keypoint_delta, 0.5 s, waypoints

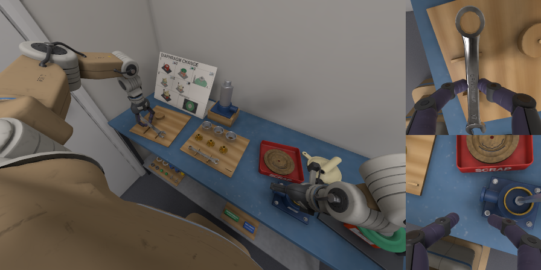R 267 472 148, 2 92 38, 93 12 -35, 39, tips 0 -28 146, 0 28 146. L -293 524 524, 0 100 1, 60 -1 80, 11, tips 0 13 145, 0 -14 145. Base. Head 32 50. Camera 603, 0 77 64, 100 0 0

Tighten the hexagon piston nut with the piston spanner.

R500500500496499502504501499t500501500i500500500 L499489500494500491507500508t500475486i500536477 B500500500
